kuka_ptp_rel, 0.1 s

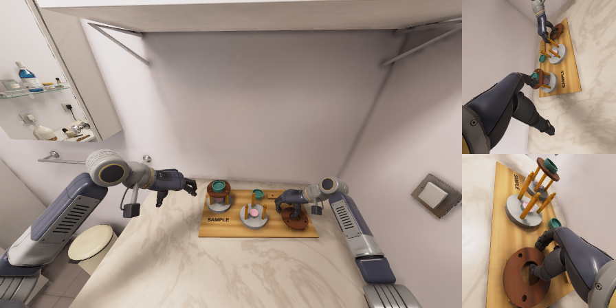R joints 36 49 -41 68 63 -84 -54, 577 -210 32, 1 2 -100, 50 86 2, 42, tips 15 19 124, 23 75 125, 7 75 125, -10 40 66, -21 39 59. L joints 61 69 -59 110 79 -83 -26, 478 211 206, 26 12 -96, -50 87 -3, 96, tips 15 12 123, 23 -106 124, 6 -106 125, -10 -40 66, -21 -39 60. Torso joints 575. Base. Camera 123 6 609, 85 5 -53, 6 -100 0

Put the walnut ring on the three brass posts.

R: GRIP(32.1)
R: SET_thumb({thumb_x 0.0, thumb_y 1.0, thumb_z 0.0})
R: SET_index({index_x 0.0, index_y -1.0, index_z 0.0})
R: SET_middle({middle_x 0.0, middle_y -1.0, middle_z 0.0})
